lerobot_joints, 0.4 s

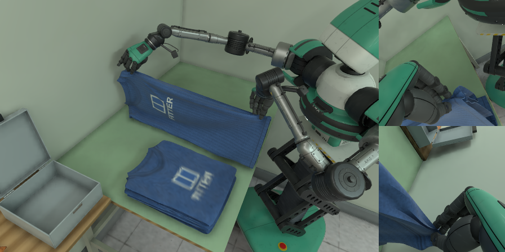R joints 99 49 -78 47 91 -50 -53, 733 -457 247, 37 -34 -86, 78 62 9, 2, tips 15 28 123, 21 46 124, 4 44 124, -12 47 121, -27 87 110. L joints 81 22 -58 109 108 -91 -39, 323 -50 245, 0 0 -100, 60 80 0, 1, tips 15 -35 125, 23 -53 126, 2 -51 126, -12 -47 121, -27 -61 109. Torso joints 233. Base. Camera 856 574 792, -29 -72 -63, -95 32 8
{"right_j1.pos": 99.0, "right_j2.pos": 48.8, "right_j3.pos": -77.7, "right_j4.pos": 47.0, "right_j5.pos": 91.4, "right_j6.pos": -50.1, "right_j7.pos": -52.8, "right_grip.pos": 2, "right_thumb_x.pos": 15.0, "right_thumb_y.pos": 27.8, "right_thumb_z.pos": 123.4, "right_index_x.pos": 20.7, "right_index_y.pos": 45.6, "right_index_z.pos": 124.0, "right_middle_x.pos": 4.3, "right_middle_y.pos": 44.4, "right_middle_z.pos": 124.4, "right_ring_x.pos": -12.1, "right_ring_y.pos": 46.5, "right_ring_z.pos": 121.1, "right_little_x.pos": -27.5, "right_little_y.pos": 87.3, "right_little_z.pos": 109.7, "left_j1.pos": 81.4, "left_j2.pos": 21.6, "left_j3.pos": -58.0, "left_j4.pos": 108.9, "left_j5.pos": 108.2, "left_j6.pos": -91.2, "left_j7.pos": -38.6, "left_grip.pos": 1, "left_thumb_x.pos": 14.7, "left_thumb_y.pos": -35.4, "left_thumb_z.pos": 124.8, "left_index_x.pos": 22.9, "left_index_y.pos": -52.5, "left_index_z.pos": 126.3, "left_middle_x.pos": 2.4, "left_middle_y.pos": -51.0, "left_middle_z.pos": 125.9, "left_ring_x.pos": -12.4, "left_ring_y.pos": -46.8, "left_ring_z.pos": 121.3, "left_little_x.pos": -27.5, "left_little_y.pos": -60.9, "left_little_z.pos": 108.8, "t1.pos": 232.5, "forward.pos": 0.0, "left.pos": 0.0, "turn_left.pos": 0.0}

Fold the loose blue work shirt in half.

{"right_j1.pos": 101.3, "right_j2.pos": 43.5, "right_j3.pos": -77.8, "right_j4.pos": 42.0, "right_j5.pos": 89.2, "right_j6.pos": -50.5, "right_j7.pos": -51.1, "right_grip.pos": 0, "right_thumb_x.pos": 16.0, "right_thumb_y.pos": 36.3, "right_thumb_z.pos": 121.4, "right_index_x.pos": 20.0, "right_index_y.pos": 40.1, "right_index_z.pos": 122.0, "right_middle_x.pos": 4.6, "right_middle_y.pos": 42.6, "right_middle_z.pos": 122.9, "right_ring_x.pos": -12.2, "right_ring_y.pos": 47.5, "right_ring_z.pos": 122.1, "right_little_x.pos": -27.4, "right_little_y.pos": 89.9, "right_little_z.pos": 108.6, "left_j1.pos": 83.2, "left_j2.pos": 22.9, "left_j3.pos": -55.6, "left_j4.pos": 105.9, "left_j5.pos": 110.7, "left_j6.pos": -94.4, "left_j7.pos": -40.0, "left_grip.pos": 0, "left_thumb_x.pos": 18.5, "left_thumb_y.pos": -65.5, "left_thumb_z.pos": 110.8, "left_index_x.pos": 19.6, "left_index_y.pos": -34.6, "left_index_z.pos": 117.8, "left_middle_x.pos": 4.3, "left_middle_y.pos": -41.5, "left_middle_z.pos": 121.0, "left_ring_x.pos": -12.5, "left_ring_y.pos": -47.8, "left_ring_z.pos": 122.0, "left_little_x.pos": -26.9, "left_little_y.pos": -60.5, "left_little_z.pos": 108.5, "t1.pos": 232.5, "forward.pos": 0.0, "left.pos": 0.0, "turn_left.pos": 0.0}
